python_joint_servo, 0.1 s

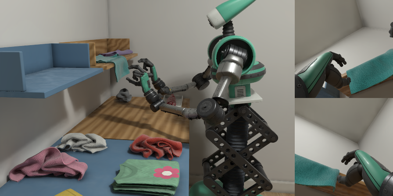R joints 33 35 -52 100 -117 -62 141, 552 -89 306, 93 22 30, -29 -9 95, 45, tips 15 17 124, 24 77 125, 6 77 125, -10 41 66, -21 39 59. L joints 28 38 -46 101 -118 -62 143, 558 133 295, 94 -17 28, 28 -5 -96, 45, tips 15 -17 124, 24 -77 125, 6 -77 125, -10 -40 66, -21 -39 59. Torso joints 238. Base. Camera 243 1557 511, 15 -96 -23, -99 -15 0
right.servo_j([0.568, 0.604, -0.911, 1.754, -2.041, -1.091, 2.456])
right.gripper.move(0.045)
right.move_thumb(0.015, 0.017, 0.124)
right.move_index(0.024, 0.077, 0.125)
right.move_middle(0.006, 0.077, 0.125)
right.move_ring(-0.010, 0.041, 0.066)
right.move_little(-0.021, 0.039, 0.059)
left.servo_j([0.488, 0.662, -0.811, 1.760, -2.064, -1.075, 2.489])
left.gripper.move(0.045)
left.move_thumb(0.015, -0.017, 0.124)
left.move_index(0.024, -0.077, 0.125)
left.move_middle(0.006, -0.077, 0.125)
left.move_ring(-0.010, -0.040, 0.066)
left.move_little(-0.021, -0.039, 0.059)
torso.move(0.238)
base.move(0.000, 0.000, 0.000)

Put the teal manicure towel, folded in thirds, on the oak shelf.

right.servo_j([0.594, 0.576, -0.950, 1.652, -2.131, -1.197, 2.546])
right.move_ring(-0.010, 0.041, 0.065)
left.servo_j([0.538, 0.646, -0.868, 1.641, -2.169, -1.182, 2.639])
left.move_little(-0.021, -0.039, 0.058)
